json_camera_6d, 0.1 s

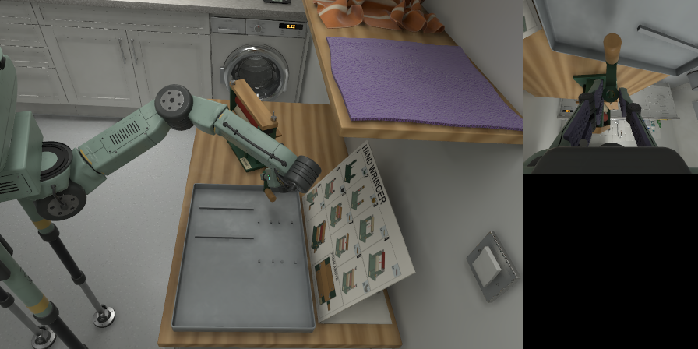R 24 3 1067, -30 1 96, -94 19 -29, 24. Base. Camera 890, 7 -70 -71
{"arm": {"position": [0.024, 0.003, 1.067], "rotation": [0.185, 0.982, 0.045, -0.937, 0.190, -0.292], "gripper": 0.024}, "base": [0.000, 0.000, 0.000]}

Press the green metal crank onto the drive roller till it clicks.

{"arm": {"position": [0.047, -0.031, 1.108], "rotation": [0.172, 0.964, 0.203, -0.919, 0.231, -0.319], "gripper": 0.000}, "base": [0.000, 0.000, 0.000]}
